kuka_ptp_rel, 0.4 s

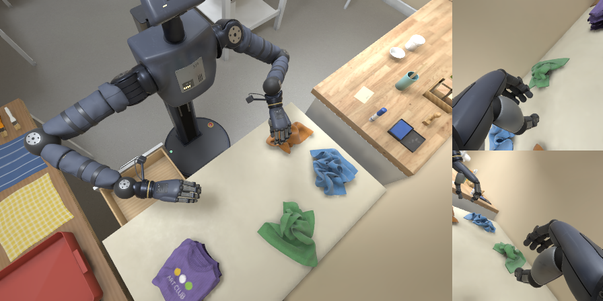R joints -55 86 43 120 -19 22 97, 473 -262 1051, 41 50 -76, 50 58 65, 44, tips 15 17 124, 21 76 125, 4 76 125, -13 77 121, -28 79 109. L joints 30 50 -34 134 32 -67 36, 497 151 995, 33 -14 -93, -86 38 -36, 31, tips 15 -24 124, 21 -70 125, 4 -69 125, -13 -70 122, -28 -72 110. Torso joints 701. Base. Camera 674 -283 1839, -29 25 -92, 63 78 2

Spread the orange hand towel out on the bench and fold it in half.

L: PTP_REL {A1 -21.09, A2 5.55, A3 5.41, A4 2.35, A5 -21.05, A6 21.28, A7 3.42}
L: GRIP(30.3)
